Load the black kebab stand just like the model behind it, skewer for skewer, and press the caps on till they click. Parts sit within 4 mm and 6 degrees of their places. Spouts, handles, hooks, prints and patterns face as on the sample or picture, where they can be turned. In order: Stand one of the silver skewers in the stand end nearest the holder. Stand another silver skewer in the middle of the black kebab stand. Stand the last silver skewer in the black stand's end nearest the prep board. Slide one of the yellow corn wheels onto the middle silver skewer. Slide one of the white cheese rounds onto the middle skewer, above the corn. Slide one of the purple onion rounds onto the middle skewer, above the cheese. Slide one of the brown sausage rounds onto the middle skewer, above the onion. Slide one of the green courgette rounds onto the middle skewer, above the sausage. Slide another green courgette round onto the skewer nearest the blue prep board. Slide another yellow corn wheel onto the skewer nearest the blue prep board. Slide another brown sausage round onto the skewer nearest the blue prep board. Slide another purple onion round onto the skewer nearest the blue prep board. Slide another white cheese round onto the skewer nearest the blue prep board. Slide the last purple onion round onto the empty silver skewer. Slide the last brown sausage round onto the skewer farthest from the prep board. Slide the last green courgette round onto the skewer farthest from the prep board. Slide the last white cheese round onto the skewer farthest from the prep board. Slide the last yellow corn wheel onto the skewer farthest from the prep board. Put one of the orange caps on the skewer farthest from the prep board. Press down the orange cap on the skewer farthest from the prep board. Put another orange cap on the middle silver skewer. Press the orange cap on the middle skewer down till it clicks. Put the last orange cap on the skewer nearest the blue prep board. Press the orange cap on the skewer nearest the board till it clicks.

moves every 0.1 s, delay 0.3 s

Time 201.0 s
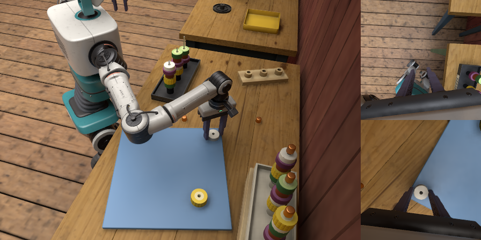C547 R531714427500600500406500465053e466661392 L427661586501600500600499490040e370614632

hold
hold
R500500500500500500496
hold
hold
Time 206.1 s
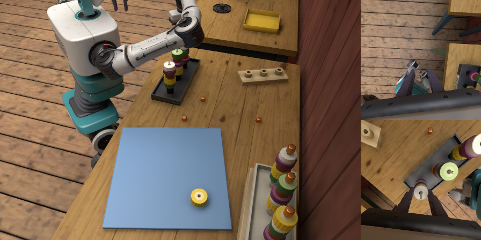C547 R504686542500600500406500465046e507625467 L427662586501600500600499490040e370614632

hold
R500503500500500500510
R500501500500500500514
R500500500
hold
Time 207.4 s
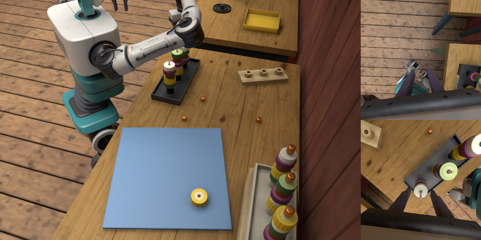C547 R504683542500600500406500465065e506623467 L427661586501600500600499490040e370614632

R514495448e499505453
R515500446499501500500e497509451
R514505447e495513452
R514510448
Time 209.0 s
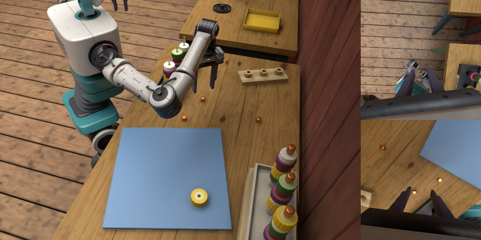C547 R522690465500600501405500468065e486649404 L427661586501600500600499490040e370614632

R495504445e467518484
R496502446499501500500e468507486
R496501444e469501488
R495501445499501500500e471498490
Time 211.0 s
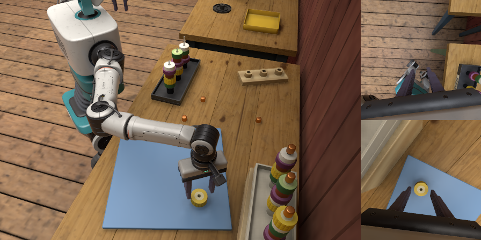C547 R513704359500600500404500473065e444645387 L427661586501600500600499490040e370614632

hold
hold
R500509500
R500518500
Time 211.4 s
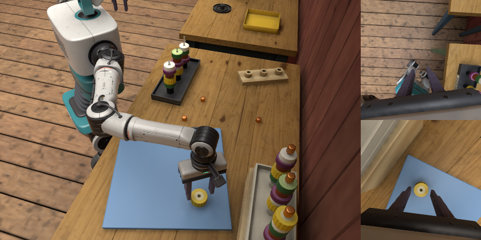C547 R513705359500600500404500473065e444645387 L427662586501600500600499490040e370614632

R499521500
R500518500
R500511501
hold
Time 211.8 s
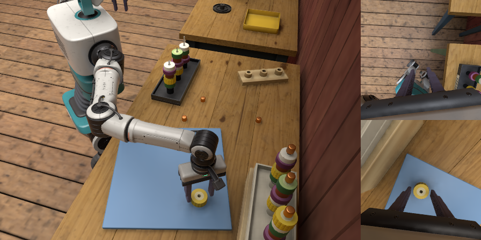C547 R513710359500600500404500473065e444646387 L427662586501600500600499490040e370614632

R500500500
R500500500500500500495
R500500500
hold
R500500500
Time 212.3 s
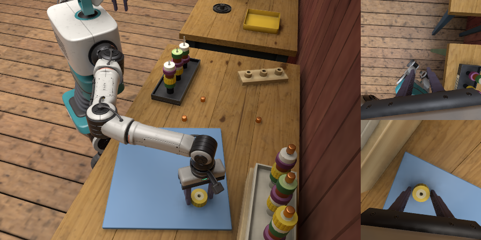C547 R513714359500600500404500473065e443647386 L427661586501600500600499490040e370614632

R500500500500500500495
hold
R500500500500500500495
hold
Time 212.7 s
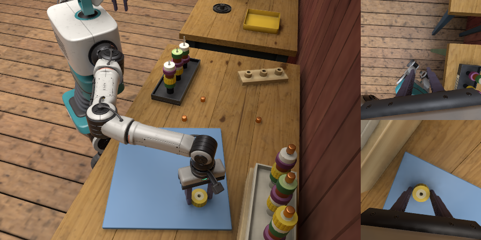C547 R513714359500600500404500473055e443647386 L427661586501600500600499490040e370614632

R500500500500500500495
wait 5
R500499500
R500497500
R500488500
R500478503e501499500
R501472516
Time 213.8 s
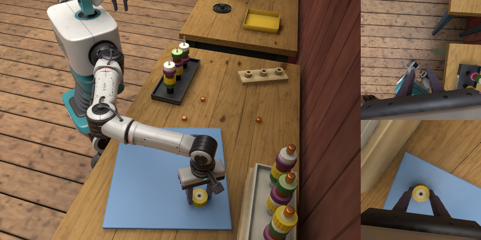C547 R513714359500600500404500473054e443647386 L427661586501600500600499490040e370614632

R503471531
R504479543
R504490551
R504496554
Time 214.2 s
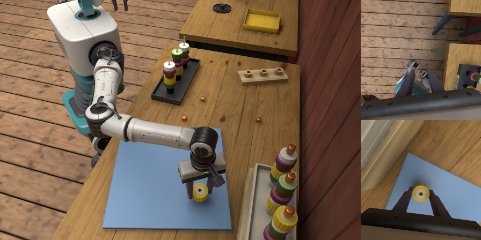C547 R513706362500600500404500473054e443646386 L427662586501600500600499490040e370614632

R504497554e505503500
R505497554e508506500
R505497554
R505497554
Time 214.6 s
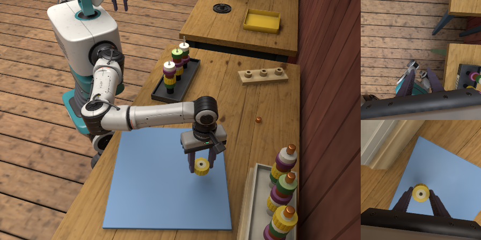C547 R515699383500600499404500473054e441644387 L427661586501600500600499490040e370614632

R505497554
R505498554
R504497554
R504497553
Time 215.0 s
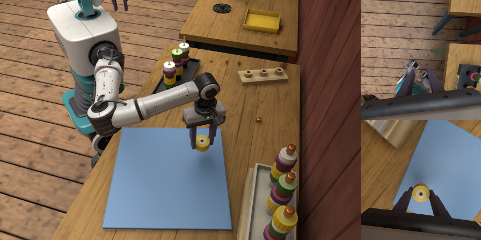C547 R517698406500600499404500473054e446645387 L427661586501600500600499490040e370614632

R505497553
R505496553
R505495553
R505493553
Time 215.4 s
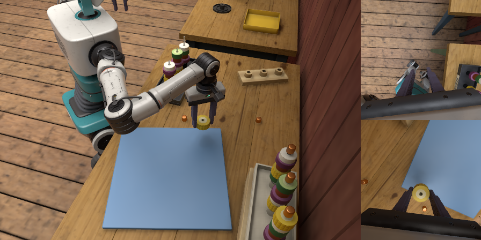C547 R519697430500600499404500473054e459646390 L427661586501600500600499490040e370614632

R504490551
R502487544
R499485536e530505525
R497484533e523495523 Le500498500
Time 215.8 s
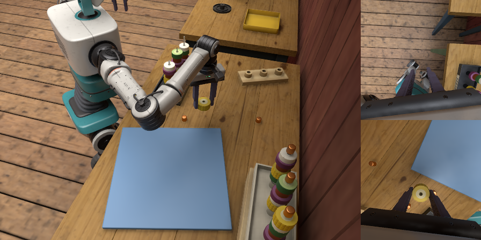C547 R522694453500600499404500473054e477651398 L427661586501600500600499490040e370614632

R494481538e523485525 Le500499499
R491477543e523478530
R489475546e522477532
R488475547e521477537
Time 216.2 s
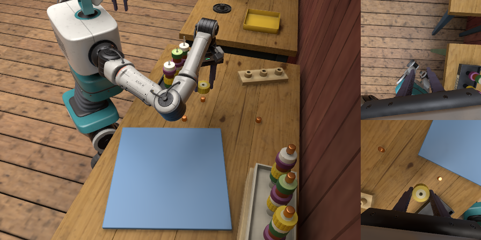C547 R522688470500600500404500473054e492653410 L427661586501600500600499490040e370614632

R487476547e517475537
R487477547e511469536
R487478547e505463535
R487480548e501461536
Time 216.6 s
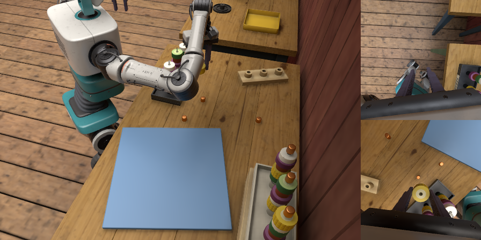C547 R517678490500600499404500473054e502644425 L427661586501600500600499490040e370614632

R487483549e496460537
R487485550e495466540
R487488551e496477543
R487492549e497486544
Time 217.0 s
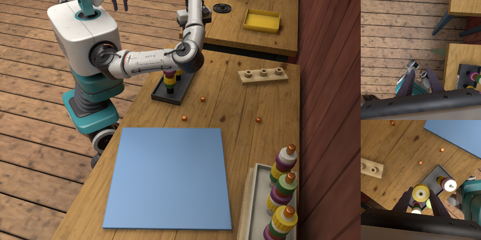C547 R512668511500600499404500473054e505628442 L427661586501600500600499490040e370614632

R489499542e497493537
R491505532
R495509517
R499509506
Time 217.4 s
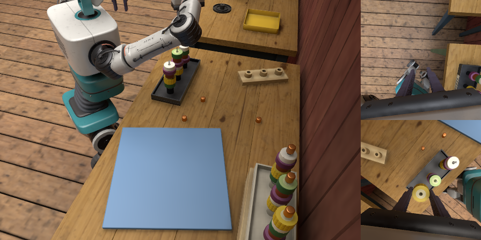C547 R506663532500600499404500473054e503617461 L427662586501600500600499490040e370614632

R500506501
R500504499
hold
hold
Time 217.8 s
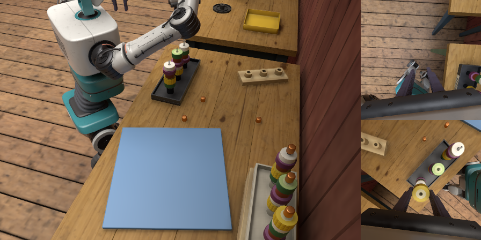C547 R504666542500600500404500473054e503617469 L427662586501600500600499490040e370614632

hold
R500506501
R500513501
R501519501
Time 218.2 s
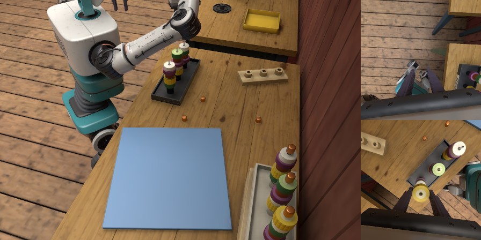C547 R504667541500600500404500473054e503617468 L427661586501600500600499490040e370614632

R500521500
R500525500
R500531499
R501529499
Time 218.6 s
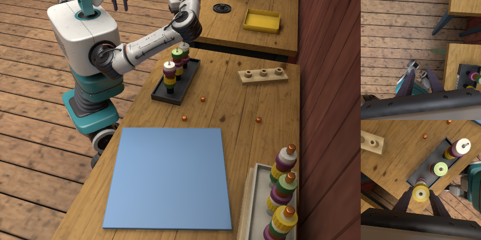C547 R504673542500600500404500473054e504619468 L427661586501600500600499490040e370614632

R501523499
hold
R500508499
R500508500
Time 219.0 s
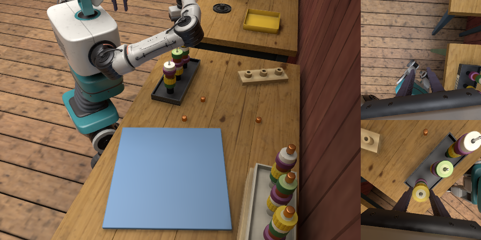C547 R504682542500600500404501473054e506623467 L426662586501600500600499490040e370614632

hold
R500508500500500501510
R500504499500500501508
R500501499500500500512
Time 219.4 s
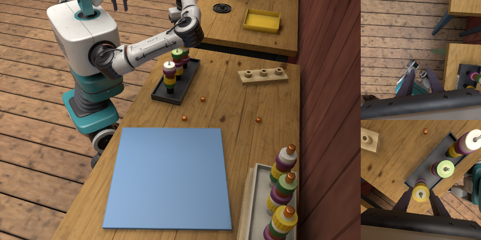C547 R504683542501600500404501473054e507624467 L426661586501600500600499490040e370614632

R500500500
R500496501500500500500
R500487500
R501477499500500500495e495488500
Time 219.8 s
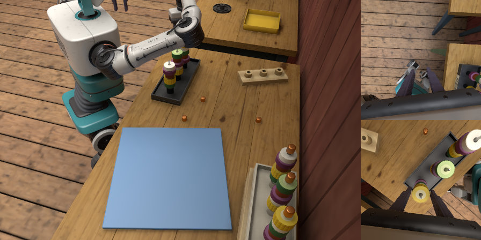C547 R504683542500600500404500473063e507624467 L427662586501600500600499490040e370614632

R506468492500498500500e494486495
R514465483500495500500e495489489
R524478472500492500500e499499478
R532495463500491500500e503508470
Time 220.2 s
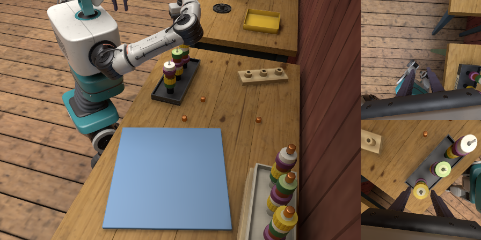C547 R504676541500600500404500473066e506621467 L427661586501600500600499490040e370614632

R534506461499490500495e504513468
R532510462499489500500e503514470
R531514463499488500495e502516471
R532516462500487500500e500516471
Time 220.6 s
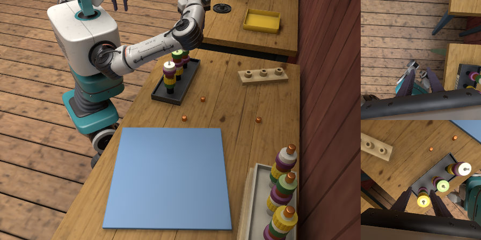C547 R515669528500600501408500461056e505621458 L427661586501600500600499490040e370614632

R533517461500487500495
R534517461500488499500
R533517462499488499495
R533518462499488499500
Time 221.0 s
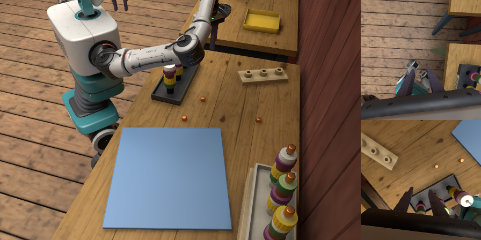C547 R529675511499600501417500445046e506627445 L427662586501600500600499490040e370614632

R533518461500488500495
R533518461500488500500
R533517461499488499500
R533517462499488499500e497506491
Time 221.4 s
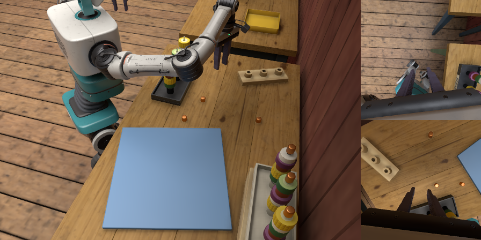C547 R544682494500600500428500431036e505635434 L427661586501600500600499490040e370614632

R533517462500488499500e498503494
R534517461500488499500e501507498
R534517461499488499500e502507502
R533518462499488499500
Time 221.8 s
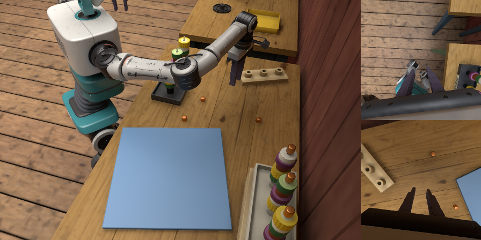C547 R558690477499600500442500419036e503639429 L427661586501600500600499490040e370614632

R529517466500487499500
R526517471500487499500
R522519476499491499500
R517520482
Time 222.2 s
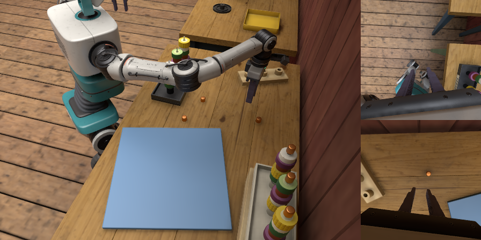C547 R572698460499600500457500410036e504642430 L427662586501600500600499490040e370614632

R510517490
R504511497
R501506500
R500503500500500500500
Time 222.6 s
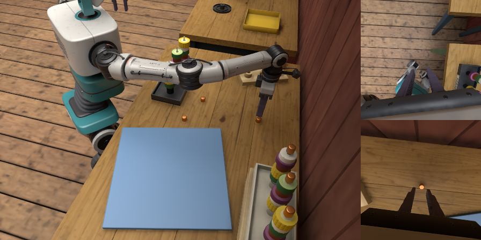C547 R580706450500600500467500406036e507645435 L427661586501600500600499490040e370614632

R500502500
hold
hold
hold
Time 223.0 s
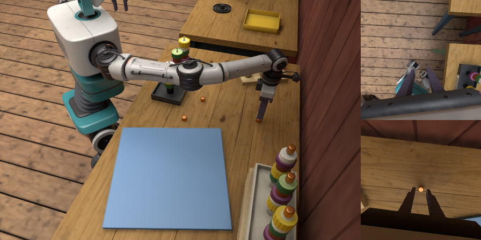C547 R581709450500600500467500406036e507646436 L427661586501600500600499490040e370614632

R500509500
R499518500
R499521500
R500518500
R500511500
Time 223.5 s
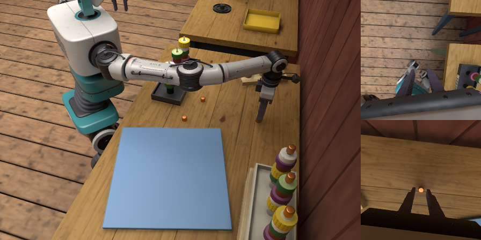C547 R581711450500600500467500406036e507647436 L426662586501600500600499490040e370614632

hold
hold
R500500500500500500464
hold
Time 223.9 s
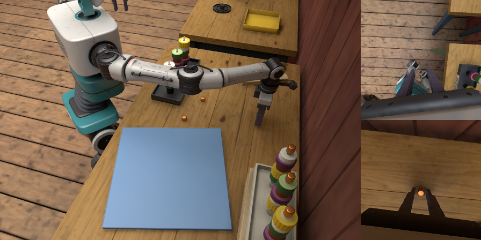C547 R581718450500600500467500406036e507650435 L427662586501600500600499490040e370614632

hold
hold
hold
hold
hold
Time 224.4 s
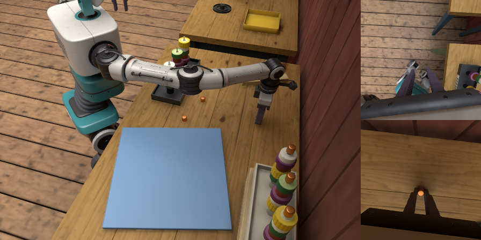C547 R581718450500600500467500406022e507650435 L427661586501600500600499490040e370614632

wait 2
R501499501
R501496501
R500487500
R498477501
R491469509
R484465519500498500500
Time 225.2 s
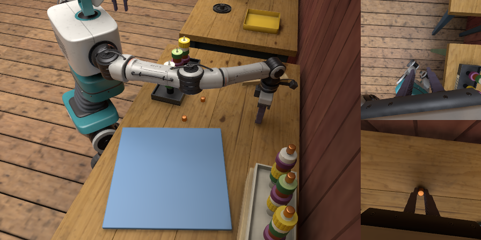C547 R581716450500600500467500406021e507650435 L427662586501600500600499490040e370614632

R479471525500492500500
R475479528500486501500
R471483533500485501500e494491491
R469482537501485501500
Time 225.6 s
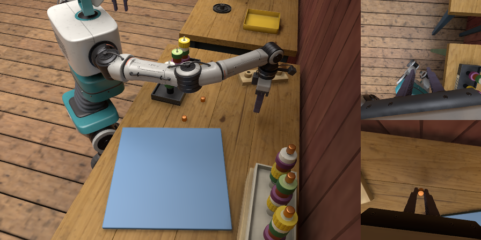C547 R576703456501600500470500405021e506645432 L427661586501600500600499490040e370614632

R467481539501486501500
R466481539500486501500
R466481539500486501500
R467481540501486501500
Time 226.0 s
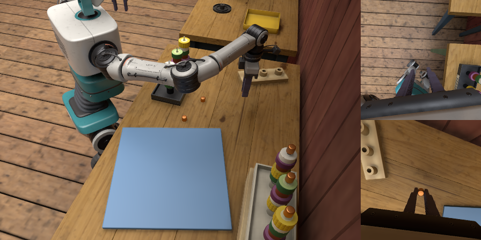C547 R564695471501600500492500400021e503641428 L427661586501600500600499490040e370614632

R467482540501486501500
R467482539500486501500
R467481539500486501500e504486518
R467481540500486500500
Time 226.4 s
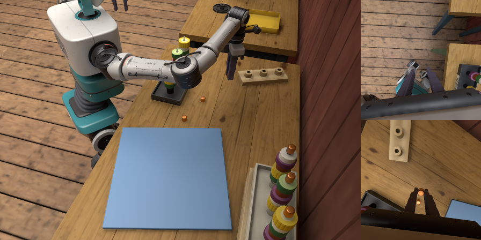C547 R551687486501600500510500401021e504639430 L427662586501600500600499490040e370614632

R466481539500486500500
R466481539501486501500
R467481539501486501500e502484528
R467482539500486501500e497476529
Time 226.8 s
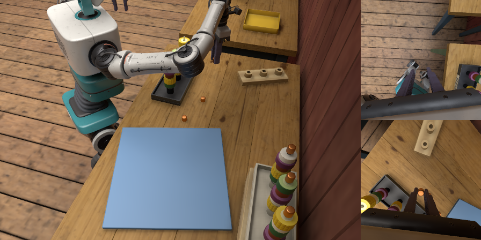C547 R536679503501600499531499405021e506633438 L427661586501600500600499490040e370614632

R467481539500487500500e495475531
R468481538501486500500e496482532
R472484534501485500500e497488530
R476489528500485500500e497492527
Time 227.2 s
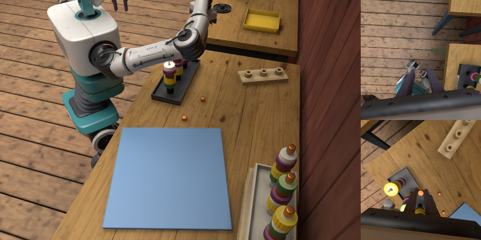C547 R520670522500600499553499415021e506625450 L427662586501600500600499490040e370614632

R478494525500489501500e497494524
R480500523e497496521
R488505515
R495508506501500500500
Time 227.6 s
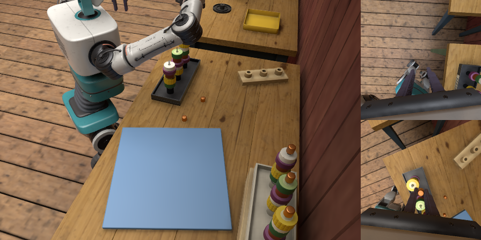C547 R508664536500600500570499429021e504619464 L427661586501600500600499490040e370614632

R500507501
R501504500
hold
hold
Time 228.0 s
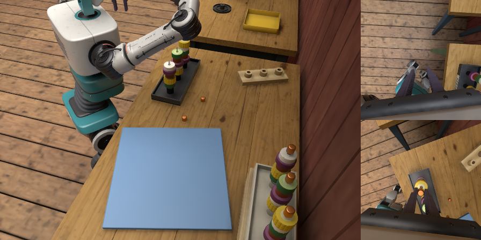C547 R503666542500600500572500430021e504618469 L427662586501600500600499490040e370614632

hold
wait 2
R500505499
R500510498
R500511499
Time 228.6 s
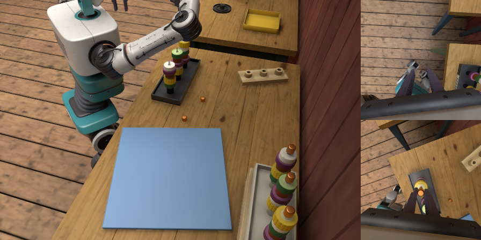C547 R504667542500600500571500430021e504619469 L427661586501600500600499490040e370614632

R500510500
R499509500
R500507500
R500504500
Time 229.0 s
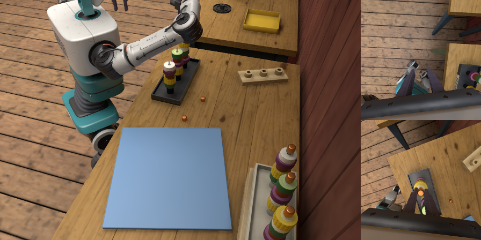C547 R504670541500600500571500430021e505620468 L427661586501600500600499490040e370614632

hold
hold
hold
R500505500
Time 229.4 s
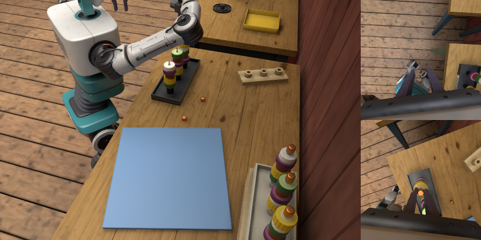C547 R504673541500600500571500430021e506622468 L427661586501600500600499490040e370614632

R500509500
R500511499
R501515499
hold
hold
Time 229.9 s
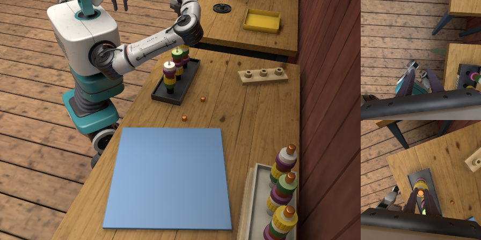C547 R503674541500600501571500430021e506622468 L426661586501600500600499490040e370614632

R501508499
R501500499
R501496500
R500492500
